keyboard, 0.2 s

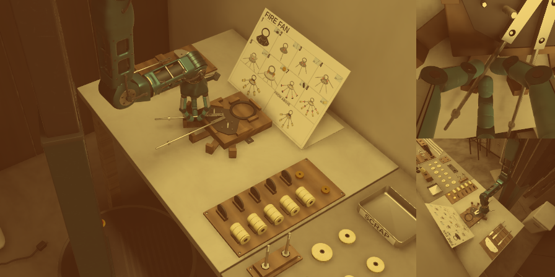R -26 1278 1363, 4 98 -17, 9 -18 -98, 10, tips 0 -11 152, 12 7 153, -13 7 153. Base. Camera 1324, 1 71 70, 100 -1 0

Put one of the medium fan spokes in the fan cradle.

> z6 thumb 0 -11 4 index 7 3 2 middle -6 3 2
